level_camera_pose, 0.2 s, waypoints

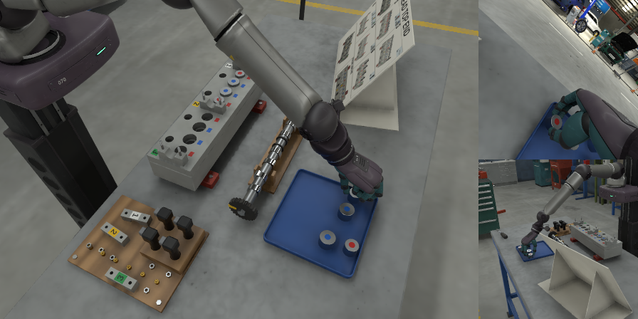R 237 675 460, 0 100 0, 94 0 -34, 22, tips 15 26 124, 24 63 125, 7 63 125, -10 41 59, -21 40 54. Base. Camera 1568, -4 76 65, 100 5 0
R559669365500600500594500466022t500500500i500500500m500500500r500500500l500500500 B500500500

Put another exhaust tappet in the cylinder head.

R559668365500600500594500466007t501514497i499494498m499493498r500501498l500501498
